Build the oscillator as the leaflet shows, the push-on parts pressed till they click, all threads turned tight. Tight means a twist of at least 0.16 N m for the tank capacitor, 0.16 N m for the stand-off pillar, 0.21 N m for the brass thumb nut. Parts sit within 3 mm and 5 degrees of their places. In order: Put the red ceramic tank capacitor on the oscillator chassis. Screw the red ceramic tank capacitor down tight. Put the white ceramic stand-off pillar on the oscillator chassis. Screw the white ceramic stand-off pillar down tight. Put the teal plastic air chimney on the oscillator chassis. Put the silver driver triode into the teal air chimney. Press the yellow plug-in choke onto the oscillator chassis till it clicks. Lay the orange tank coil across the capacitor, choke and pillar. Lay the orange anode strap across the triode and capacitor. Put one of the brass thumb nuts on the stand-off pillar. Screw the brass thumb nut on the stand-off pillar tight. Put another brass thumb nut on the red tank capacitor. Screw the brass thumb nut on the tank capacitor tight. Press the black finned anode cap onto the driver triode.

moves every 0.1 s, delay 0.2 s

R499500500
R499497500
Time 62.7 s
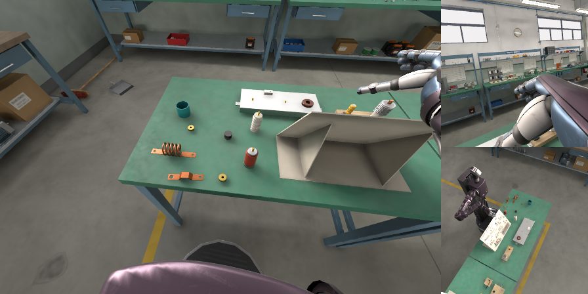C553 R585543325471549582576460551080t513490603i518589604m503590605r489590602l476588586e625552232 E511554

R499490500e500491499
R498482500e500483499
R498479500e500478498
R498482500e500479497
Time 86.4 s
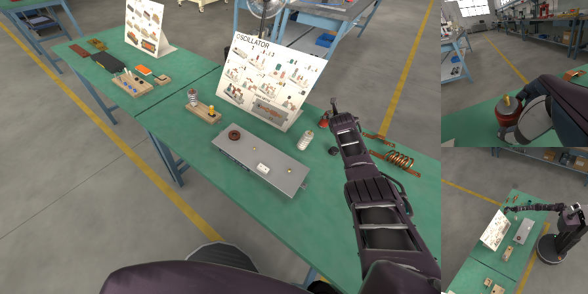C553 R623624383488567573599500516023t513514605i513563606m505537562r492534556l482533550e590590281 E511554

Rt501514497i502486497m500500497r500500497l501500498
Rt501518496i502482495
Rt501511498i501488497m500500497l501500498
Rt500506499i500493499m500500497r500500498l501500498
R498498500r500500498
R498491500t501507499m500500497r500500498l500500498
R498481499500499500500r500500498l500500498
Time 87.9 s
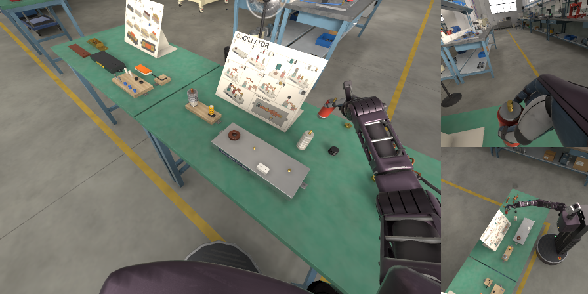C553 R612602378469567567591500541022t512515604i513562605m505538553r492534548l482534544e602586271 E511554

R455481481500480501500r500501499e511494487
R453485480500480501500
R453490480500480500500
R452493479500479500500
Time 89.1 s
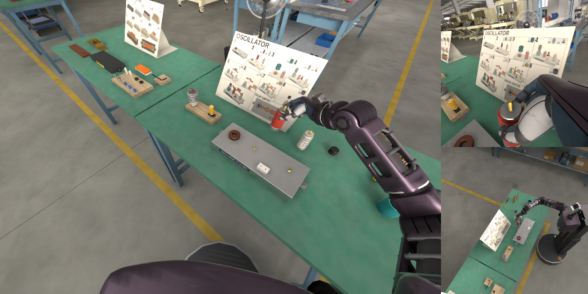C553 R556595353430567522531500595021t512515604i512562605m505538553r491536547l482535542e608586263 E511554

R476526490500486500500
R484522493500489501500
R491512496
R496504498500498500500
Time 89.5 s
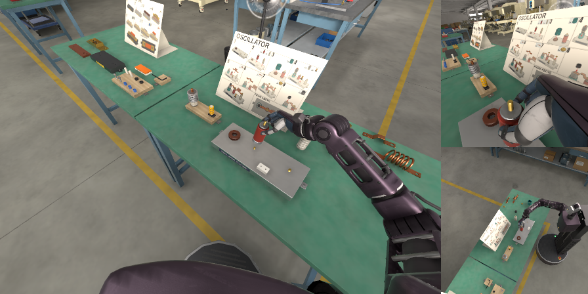C553 R542605347426567505507500600021t512515604i512562605m505538553r491536547l482535542e604591263 E511554

hold
hold
hold
R499499500500500498500
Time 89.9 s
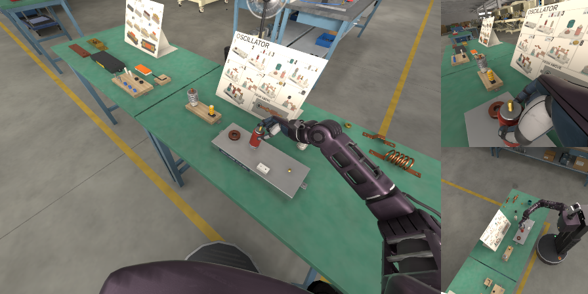C553 R540609346426567501501500600021t512515604i512562605m505538553r491536547l482535542e603592263 E511554

R499501499501500496500
R498503498501500495500
R498504497501500494500
R498503498501500495500
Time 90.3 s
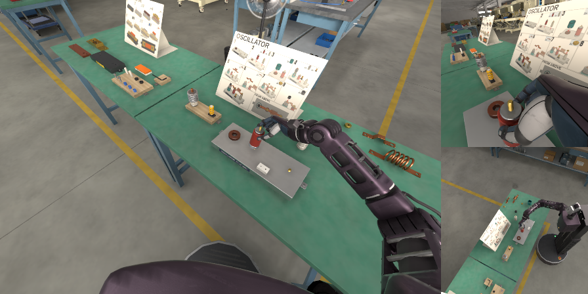C553 R540609346427569501501500600021t512515604i512562605m505538553r491536547l482535542e603592264 E511554

R499503499501500497500
R499504499
R499504499
R499505499
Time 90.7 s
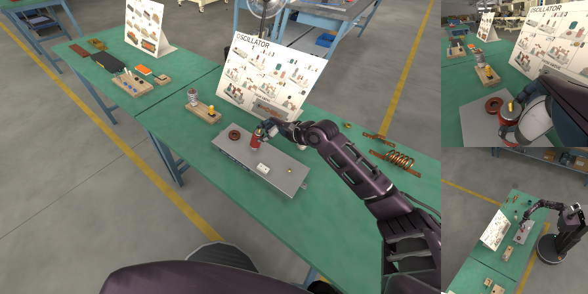C553 R540611346432573502501498600021t512515604i512562605m505538553r491536547l482535542e603592264 E511554

R499499499
hold
hold
hold
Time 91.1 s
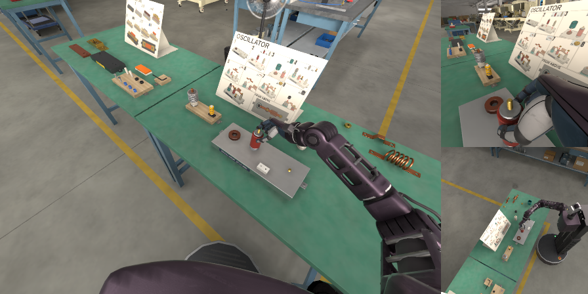C553 R540612346432573502501498600021t514516604i513562605m505538553r491536547l482535542e603593264 E511554

hold
R499499500
R499498500
R499496499
R499495499
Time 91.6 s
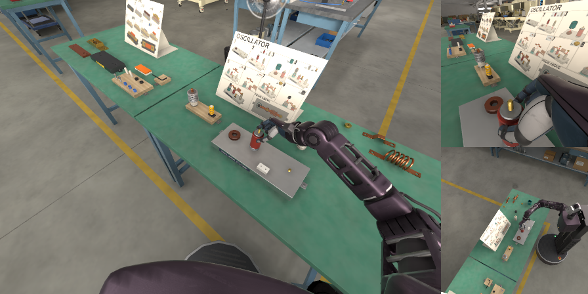C553 R540612346432573502501498600021t513516604i512562605m505538553r491536547l482535542e603593264 E511554

hold
hold
hold
R499498499500500499500
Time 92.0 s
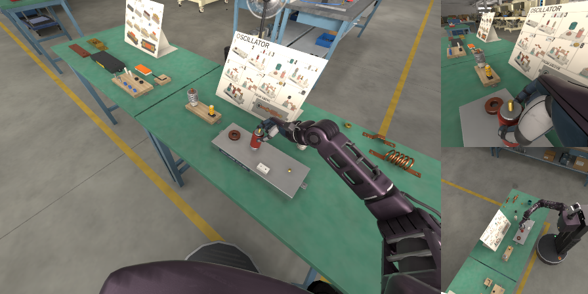C553 R540611346432573502501498600021t513516604i512562605m505538553r491536547l482535542e603592264 E511554

R499498499500500497500
R498499499500500497500
R498502499
R499503499
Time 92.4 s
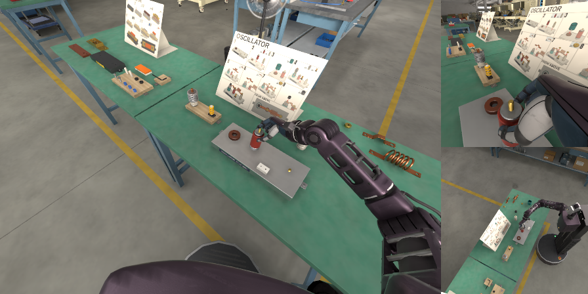C553 R540611346433574502501498600021t513516604i512562605m505538553r491536547l482535542e603592264 E511554

R499504499
R499504499
R499504499
R499503499
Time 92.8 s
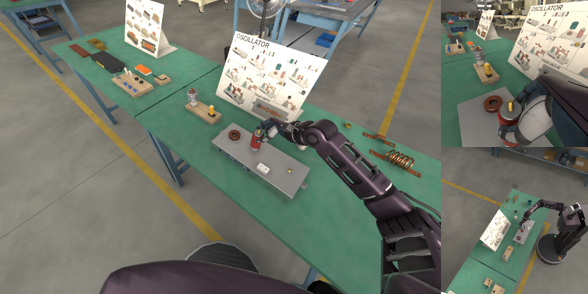C553 R540612346434575502501499600021t513516604i512562605m505538553r491536547l482535542e603592264 E511554

R499504499
R499499500
hold
hold
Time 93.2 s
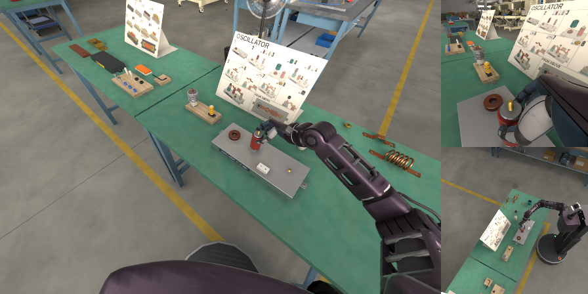C553 R540614346434575502501498600021t513515604i512562605m505538553r491536547l482535542e603593264 E511554

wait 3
Rt500513498i502487497
Rt500505499i501495499
Rt500499500i500501500
Rt500497500i500503500
Rt500496500i500505500
Rt500486500i500516500m500499504r500498502l500499501
Rt500488500i500513500m500500505r500499505l500498504
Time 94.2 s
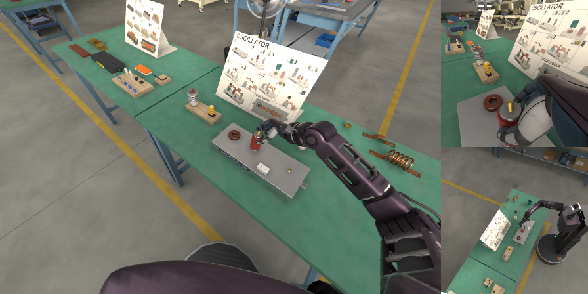C553 R540613346434575502501499600026t513512604i513564605m505538553r491536547l482535542e603593264 E511554

Rt500492500m500500505r500499504
Rt500498500m500500505l501499505
Rm500500504r500500502
R499499499500500499500m500500503l501500503
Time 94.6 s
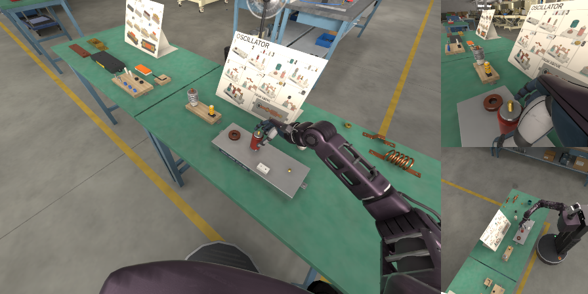C553 R540613346434575502501499600044t512501604i513578605m505537558r492534551l482533546e603593264 E511554

R499499499500497497500m500500502r500500502
R498499500500492495500r500500502
R498499501500488494500l500500501
R498498501500486492500r500500502
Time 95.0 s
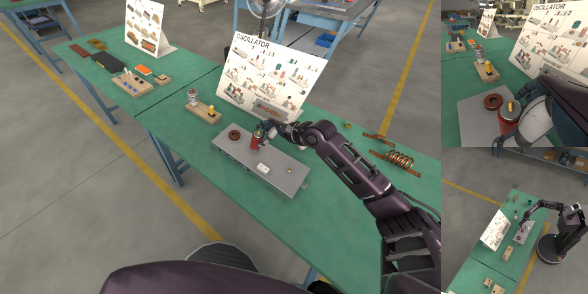C553 R540613346436577500498498600044t513501604i513578605m505537562r492534553l482533549e603592265 E511554

R498498500501485491500
R497498500502484491500
R497498500502484491500
R498497500502484490500
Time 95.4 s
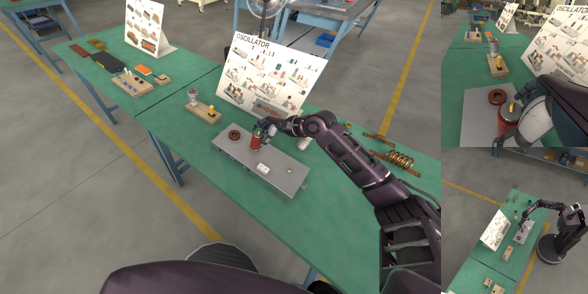C553 R540613345446584489478499598044t513501604i513578605m505537562r492534555l482533550e602589269 E511554

R498498500503484491500
R498498500504484491500
R497498500504484491500
R497498499505484491500
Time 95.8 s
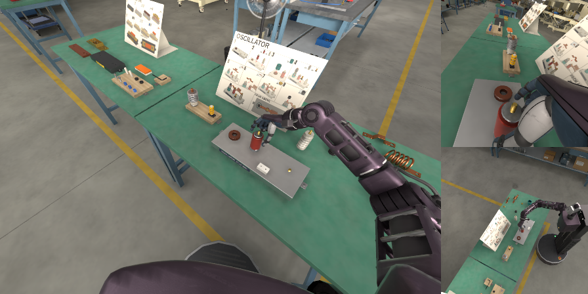C553 R540613345461590482456499590044t513501604i513578605m505537562r492534555l482533550e600585275 E511554

R498498499505484492500
R498498499506484493500
R497498499506484493500
R498499499506484493500
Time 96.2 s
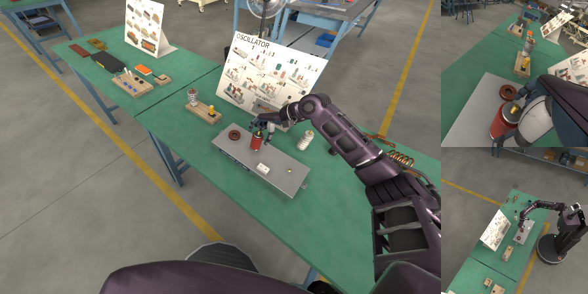C553 R540612345476595481437500577044t513501604i513578605m505537562r492534555l482533550e597583279 E511554

R498498499507484493500e499491506
R498498498507484494500e502486506
R498498498508484494500
R498499498508484495500
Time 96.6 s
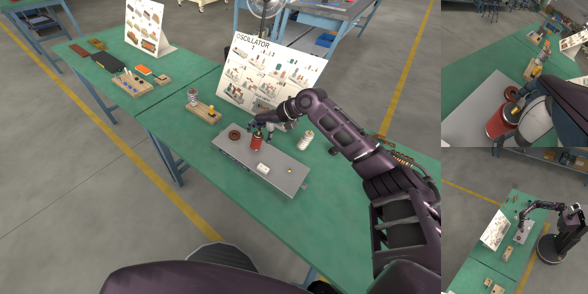C553 R540612345490599486420500561044t513501604i513578605m505537562r492534555l482533550e596580282 E511554

R498499498508484495500
R497499499507485496500e500494503
R488499502505490498500e496490508
R480500506e490494511
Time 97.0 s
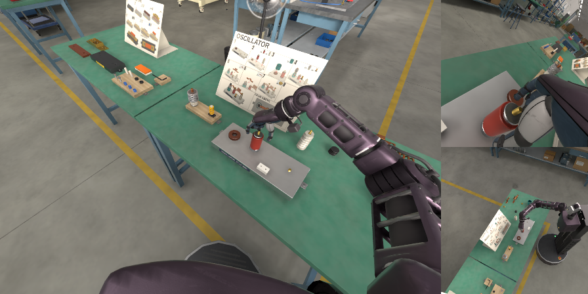C553 R540612345499600496409500541044t513501604i513578605m505537562r492534555l482533550e596577283 E511554

R479499502e491498508
R484500494
R484499493t501508501
R482499496t502511501
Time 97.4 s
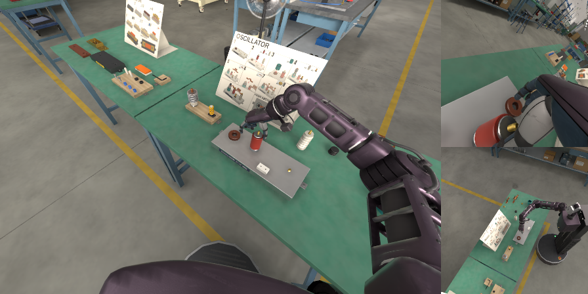C553 R534612346500600499406501535051t511493603i513578605m505537562r492534555l482533550e593575287 E511554

R480499503t500513501
R483500510t496514501
R490500516t494511501
R499500519t492507501
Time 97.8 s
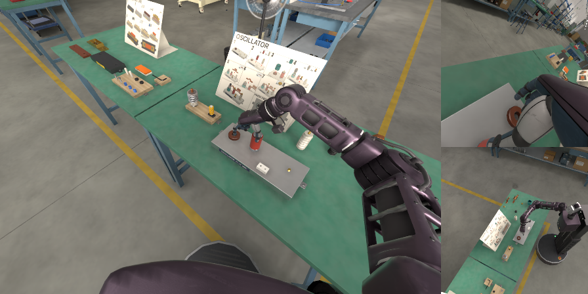C553 R528612346500600499407500536046t519499604i513578605m505537562r492534555l482533550e591576289 E511554

R508500516t492502500
R514500510t493498500
R516500502t495494499
R516500495t498491499
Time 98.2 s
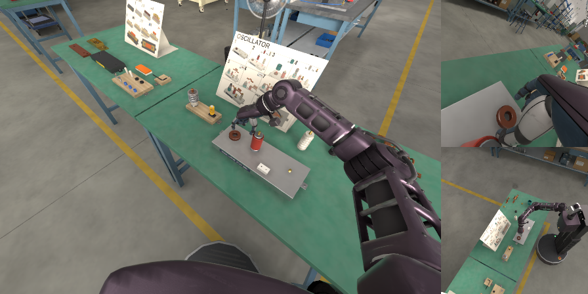C553 R528612352500600499407500536033t512512605i513578605m505537562r492534555l482533550e587575291 E511554

R513500489500500499500t500488499
R508500485t504486500
R502500483t508487500
R495499483t512491501
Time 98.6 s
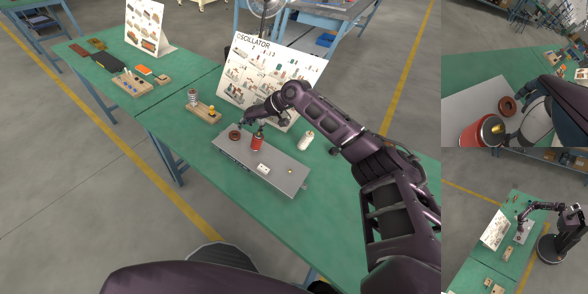C553 R534612350500600500406500535037t502507603i513578605m505537562r492534555l482533550e590575289 E511554

R489499486t514497501
R484499489t514501501
R482500495t511506501
R481500502t505509501
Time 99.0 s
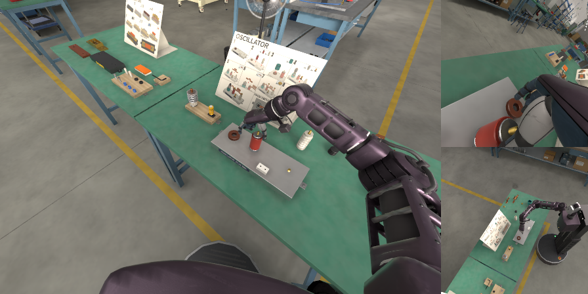C553 R533612346501600500406501535054t511491603i513578605m505537562r492534555l482533550e592576287 E511554

R484500509t501509501
R489500514t496509501
R498500517t493508501
R507500516t491506501
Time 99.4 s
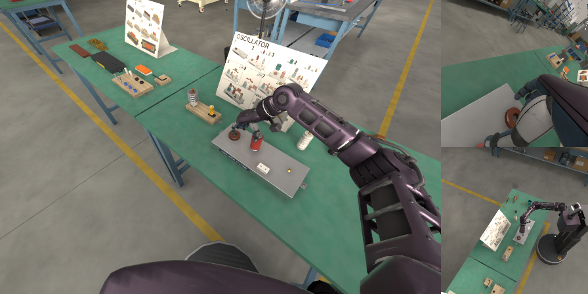C553 R527612347501600499406501535047t524498603i513578605m505537562r492534555l482533550e590576289 E511554

R514501511t489501501
R517501505t487495500
R518502497t487490499
R516502490t489483499
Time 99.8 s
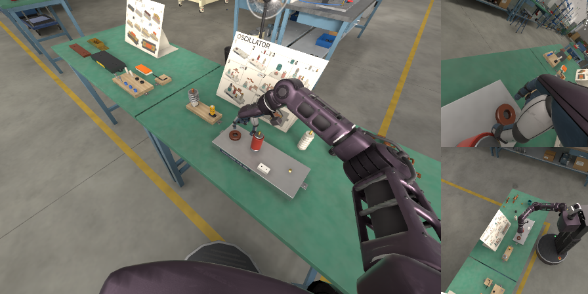C553 R530612352500600499407501536030t520514605i513578605m505537562r492534555l482533550e587575291 E511554

R511502485t495479499e515501489
R504501482t503480499e514500490
R496500483t509485499
R490500486t512494500
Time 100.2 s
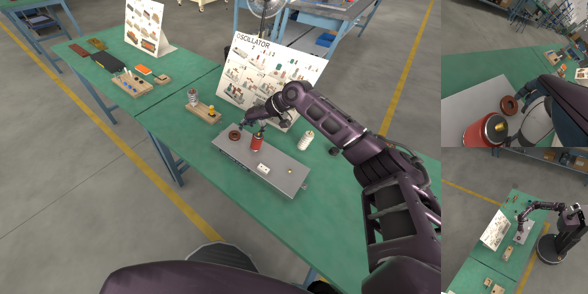C553 R534612349501600500406501535042t500503603i513578605m505537562r492534555l482533550e591575288 E511554

R485500491t512500501
R482500495t511505502
R481499502t508509502
R483500509t502512501
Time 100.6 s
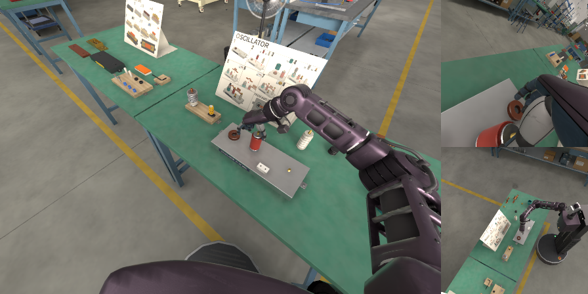C553 R531612345501600499406501535055t513490602i513578605m505537562r492534555l482533550e593575287 E511554

R490500515t497510501
R498500518t493507500
R507500516t491504501
R514501513
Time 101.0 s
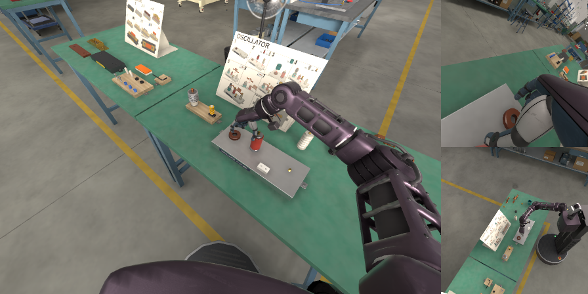C553 R527612349501600499407501536043t525501603i513578605m505537562r492534555l482533550e589576291 E511554

R518501505t489495500
R519502497t490491500
R516502490t493485500
R511501484t498480500
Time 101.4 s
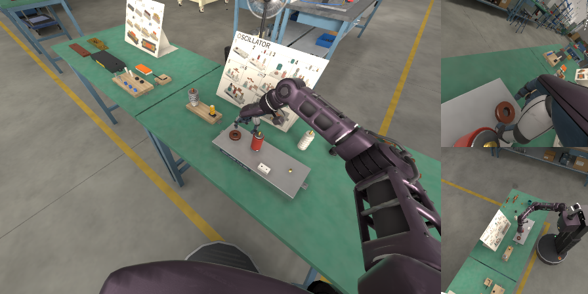C553 R531611352500600499407500536027t516517603i513578605m505537562r492534555l482533550e588575291 E511554

R504501482t504479500
R498501481t511481500
R490500484t516491500
R485500489t514499500
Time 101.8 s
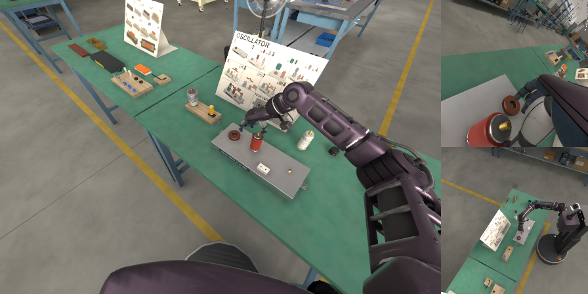C553 R534612348501600500406501535046t501498602i513578605m505537562r492534555l482533550e592575287 E511554

R482500497t509504501
R481500502t505508501
R478499500
R478499495t497507501
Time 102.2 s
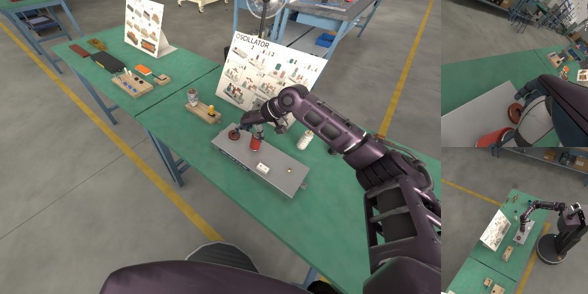C553 R529612345501600499406501535052t519492602i513578605m505537562r492534555l482533550e592576287 E511554

R499499486t495504501e510498493
R523499479t495502501
R525499483t496501501
R511500492
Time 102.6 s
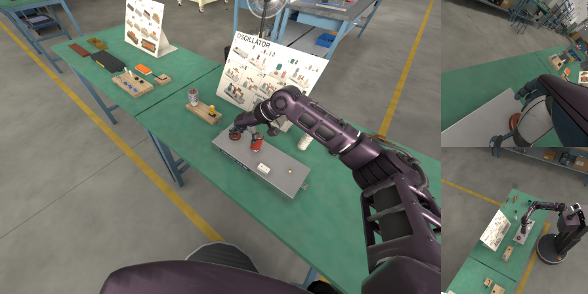C553 R527612342501600499407501535044t516500604i513578605m505537562r492534555l482533550e591576288 E511554

hold
hold
hold
hold
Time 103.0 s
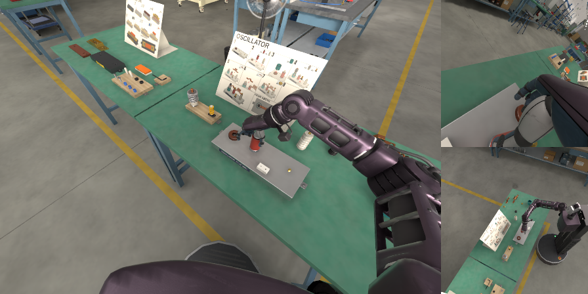C553 R531612339500600499406501535044t513501604i513578605m505537562r492534555l482533550e597576283 E511554

R500500499
hold
hold
hold
R515500511
